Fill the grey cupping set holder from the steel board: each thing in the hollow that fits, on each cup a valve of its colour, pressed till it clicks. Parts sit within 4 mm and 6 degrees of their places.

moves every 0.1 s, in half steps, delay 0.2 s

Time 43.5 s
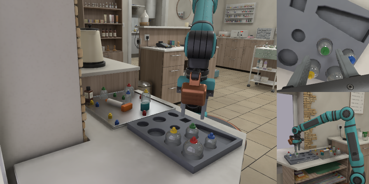C517 R546565411500600500595500468052

R453478630
R451490637
R452496639
R450498639
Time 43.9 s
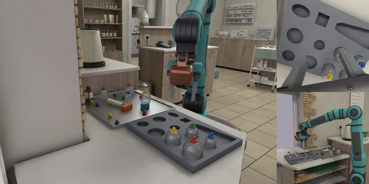C517 R539560428500600499595500468065

R450498639
R450500639
R450502639
R450508639
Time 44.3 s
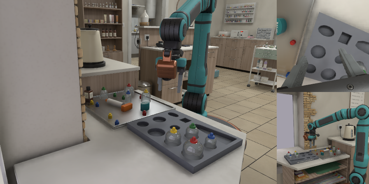C517 R530560453500600499595499468065

R449514637
R451522637
R450528635
R452532632
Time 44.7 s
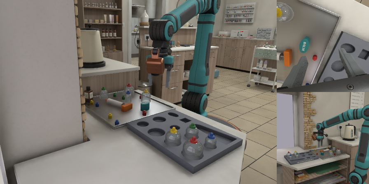C517 R522562476500600499595499468065

R455534623
R461534610
R470536582
R480534553
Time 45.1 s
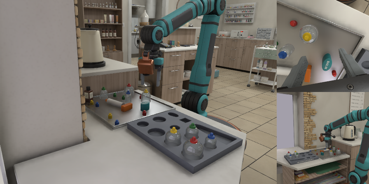C517 R514568496501600499595499468065

R491524528
R496512512
hold
hold
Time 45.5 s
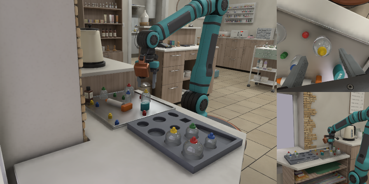C517 R511572502500600500595500468065

hold
hold
hold
R502500499
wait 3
R501520502
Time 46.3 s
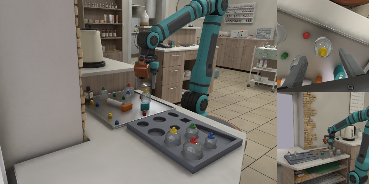C517 R511573502500600500595500468065

R501544502
R501560502
R501562502
R503550501
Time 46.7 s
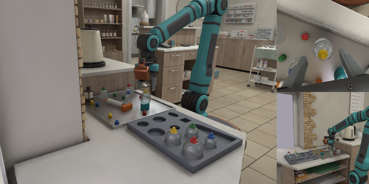C517 R511577503500600500595500468065

R503536501
R502518499
hold
hold
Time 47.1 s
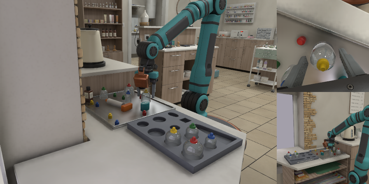C517 R511585503500600500595500468065

R501500502500500500460
R501498502500500500460
R501498502500500500460
R502498499500500500490
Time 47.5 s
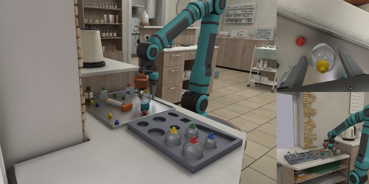C517 R511586503500600500595500468048

R502498499500500500490
R502498499500500500490
R501498502
hold
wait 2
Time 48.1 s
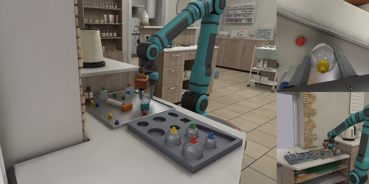C517 R511586502500600500595500468048

hold
R502482493
R504464482
R510448454
R516442427
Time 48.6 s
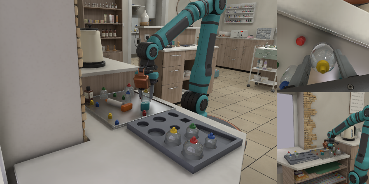C517 R511584501500600500595500468048

R519440401
R521442387
R523446380
R526454377
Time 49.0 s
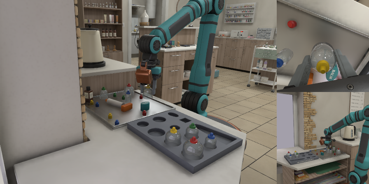C517 R514574488500600501595501468048

R527474373
R526498371
R526518369
R524528372
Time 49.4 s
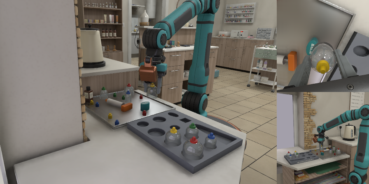C517 R517569470500600501595501468048

R524530382
R520532396
R516530423
R510530448
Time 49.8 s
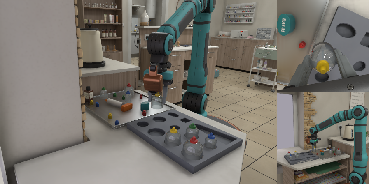C517 R522574447500600501595500468048

R506520473
hold
hold
hold
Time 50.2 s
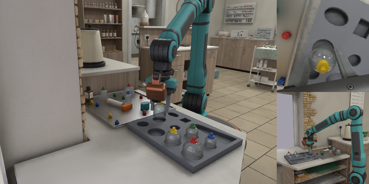C517 R523578440500600500595500468048

hold
R501506502
R501514502
R499524504
R501528504
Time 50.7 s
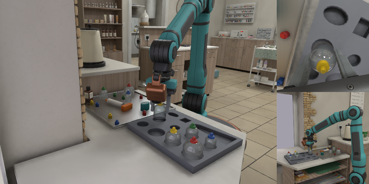C517 R523580440500600500595500468048

R501526504
R501522502
R501514502
hold
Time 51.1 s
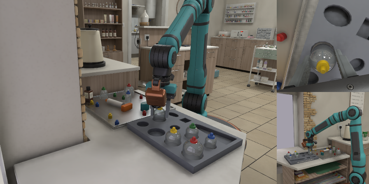C517 R523584440500600500595500468048

hold
hold
hold
R501498502500500500512
hold
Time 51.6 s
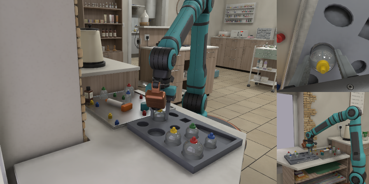C517 R523585440500600500595500468048

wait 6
R501496502
hold
hold
R501476504
R501454504
R499422504
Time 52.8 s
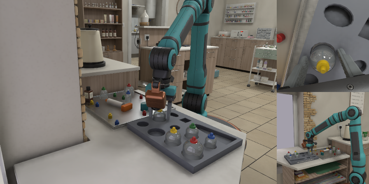C517 R523585440500600500595500468060

R498400507
R489384518
R481384538
R463410567
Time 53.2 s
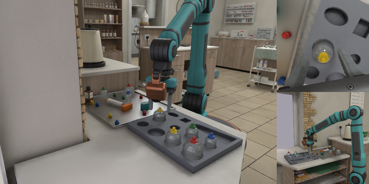C517 R523573441500600500595500468060

R449442595500500500489
R441470613
R436488618
R435500621
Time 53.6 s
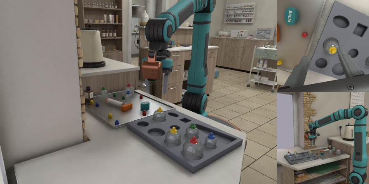C517 R518560449500600500595500468050

R434510623
R433520621
R435528621
R436536618
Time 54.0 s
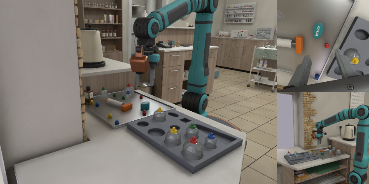C517 R506559471501600499595499468049

R437542616
R443544606
R451546592
R465544566
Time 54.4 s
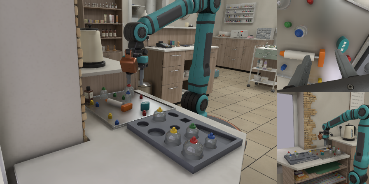C517 R495565490501600499595499468049

R479542543
R490528520
R497516509
hold
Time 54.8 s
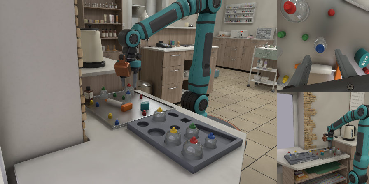C517 R489573500500600499595499468049

hold
hold
hold
hold
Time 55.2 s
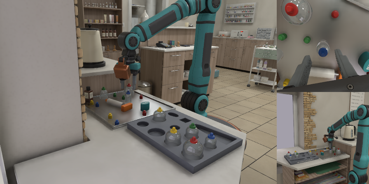C517 R489574501500600500595500468049

R502498499
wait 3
R500518500
R500538500
R500554500
R503554501
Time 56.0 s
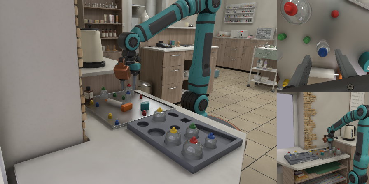C517 R489576501500600500595500468049

R503544501
R503530501
hold
hold
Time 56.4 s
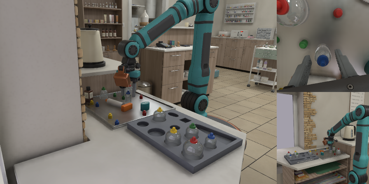C517 R489585501500600500595500468049

hold
R501500502500500500460
R501500502500500500460
R501498502500500500460
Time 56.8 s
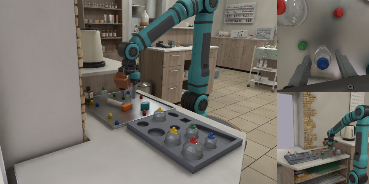C517 R489585501500600500595500468041

hold
R502498499
hold
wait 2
R503480497
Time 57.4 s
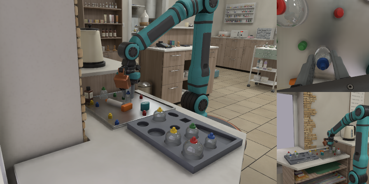C517 R489586501500600500595500468032

R508460491
R523442467
R537434441
R551432418
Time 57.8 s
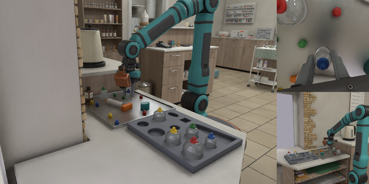C517 R490581499500600500595500468032

R559434404
R563438397
R566444394
R569452391
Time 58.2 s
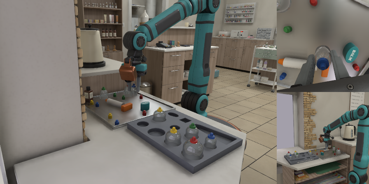C517 R498570484500600501595501468032

R570460388
R571470386
R571480384
R573490385
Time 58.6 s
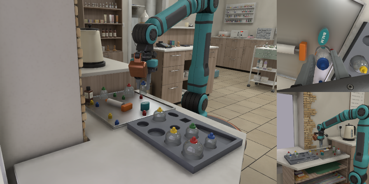C517 R508564469500600501595501468032

R573498383
R573506383
R573512383
R571524386
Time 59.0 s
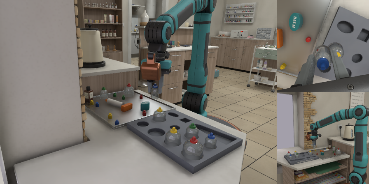C517 R521563447500600501595501468032

R567536391
R558550407
R546560428
R529562454
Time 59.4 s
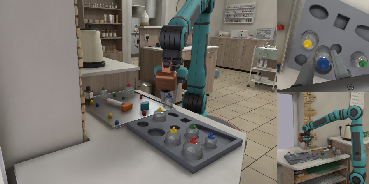C517 R532568429500600501595501468032

R514554479
R506536494
hold
hold
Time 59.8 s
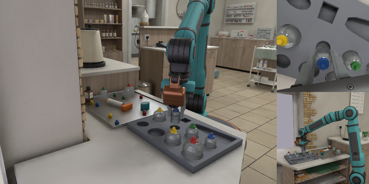C517 R535577423500600500595500468032

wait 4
R499496504
hold
hold
hold
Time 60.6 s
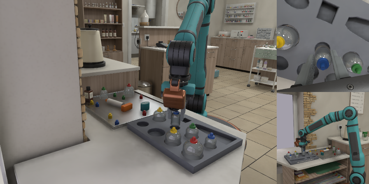C517 R536578423500600500595500468032

hold
R501506502
R501514502
R501524502
R501528502
